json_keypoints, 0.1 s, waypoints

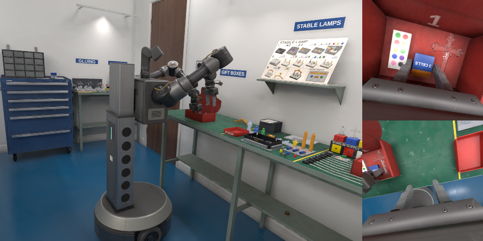R 468 -215 171, 21 0 -98, 0 -100 0, 50. L 543 9 18, 29 1 -96, 2 -100 0, 53. Base. Camera -676 -1403 418, 58 78 -23, 81 -58 7
{"right": {"points": [442.4, -215.1, 288.7, 467.5, -180.3, 171.3, 467.5, -250.3, 171.4]}, "left": {"points": [508.0, 8.3, 132.6, 543.5, -27.6, 17.8, 542.2, 45.6, 17.9]}, "base": [0.0, 0.0, 0.000]}

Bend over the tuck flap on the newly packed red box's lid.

{"right": {"points": [442.1, -214.6, 288.7, 467.6, -179.8, 171.4, 467.7, -249.8, 171.5]}, "left": {"points": [507.9, 8.4, 172.6, 543.5, -27.6, 57.8, 542.2, 45.6, 57.8]}, "base": [-0.1, 0.0, 0.001]}
